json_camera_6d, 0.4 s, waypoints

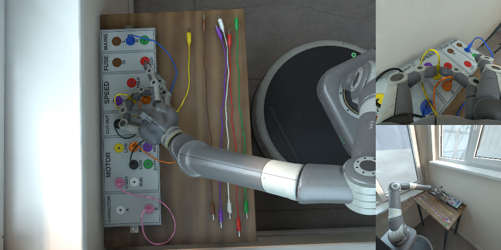R -155 -72 1313, -62 -56 55, 67 -74 1, 4, tips 0 -15 158, 30 94 177, 0 12 161, -30 94 177. Base. Camera 1373, -1 -12 -99
{"arm": {"position": [-0.155, -0.072, 1.313], "rotation": [-0.399, -0.373, -0.838, 0.673, -0.739, 0.008], "gripper": 0.004, "thumb": [0.000, -0.015, 0.158], "index": [0.030, 0.094, 0.177], "middle": [0.000, 0.012, 0.161], "ring": [-0.030, 0.094, 0.177]}, "base": [0.000, 0.000, 0.000]}

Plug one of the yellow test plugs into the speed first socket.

{"arm": {"position": [-0.154, -0.071, 1.316], "rotation": [-0.376, -0.359, -0.854, 0.675, -0.737, 0.013], "gripper": 0.000, "thumb": [0.000, -0.005, 0.152], "index": [0.030, 0.093, 0.177], "middle": [0.000, -0.003, 0.152], "ring": [-0.030, 0.095, 0.177]}, "base": [0.000, 0.000, 0.000]}
